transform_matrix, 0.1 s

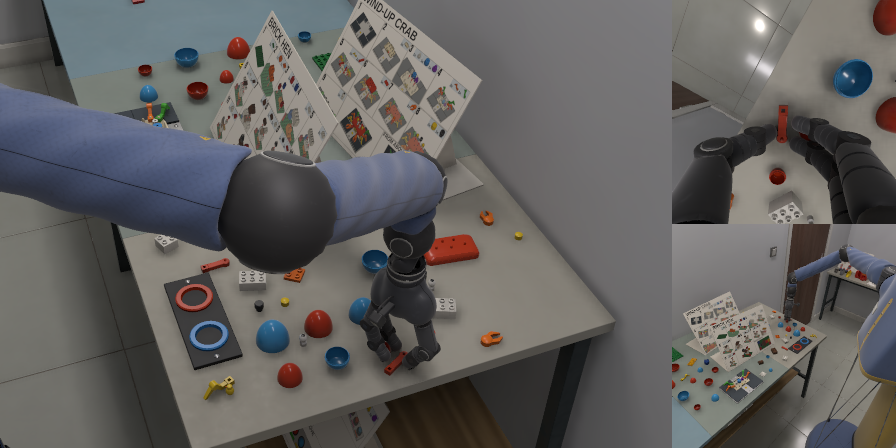R 649 -659 823, 0 0 -100, -5 100 0, 17, tips 0 -21 177, 15 19 178, -15 18 178. Base. Camera -178 -1279 1999, 55 51 -66, 69 -73 1
matrix: -0.999 -0.051 0.000 0.649 -0.051 0.999 0.000 -0.659 0.000 0.000 -1.000 0.823; gripper: 0.017; thumb: 0.000 -0.021 0.177; index: 0.015 0.019 0.178; middle: -0.015 0.018 0.178
base: 0.000 0.000 0.000

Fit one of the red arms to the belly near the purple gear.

matrix: -0.999 -0.051 0.001 0.649 -0.051 0.999 -0.004 -0.660 -0.001 -0.004 -1.000 0.821; gripper: 0.008; thumb: 0.000 -0.016 0.177; index: 0.015 0.014 0.178; middle: -0.015 0.014 0.179
